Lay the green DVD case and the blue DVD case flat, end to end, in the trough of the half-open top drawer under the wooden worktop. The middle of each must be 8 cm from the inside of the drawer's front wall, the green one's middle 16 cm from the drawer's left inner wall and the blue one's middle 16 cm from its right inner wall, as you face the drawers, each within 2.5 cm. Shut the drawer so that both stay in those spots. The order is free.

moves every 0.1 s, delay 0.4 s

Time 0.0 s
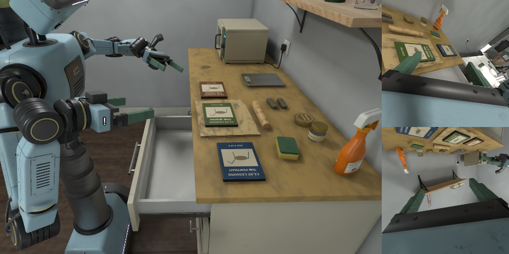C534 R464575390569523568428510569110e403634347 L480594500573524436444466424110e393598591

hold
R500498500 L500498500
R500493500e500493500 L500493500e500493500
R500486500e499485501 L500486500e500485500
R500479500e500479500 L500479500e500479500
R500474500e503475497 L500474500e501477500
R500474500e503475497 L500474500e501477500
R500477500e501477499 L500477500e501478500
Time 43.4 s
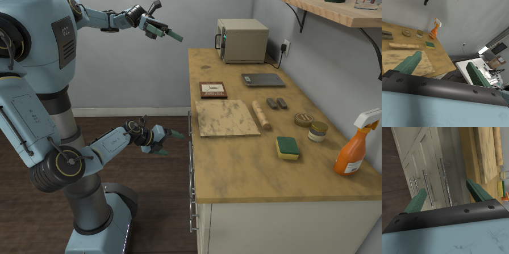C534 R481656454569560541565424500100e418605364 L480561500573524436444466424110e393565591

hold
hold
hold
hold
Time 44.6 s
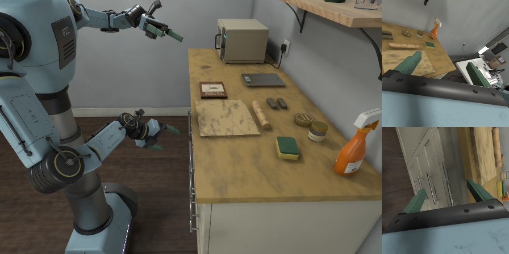C534 R477652455567561541567426500100e418605363 L480561500573524436444466424110e393565591

done
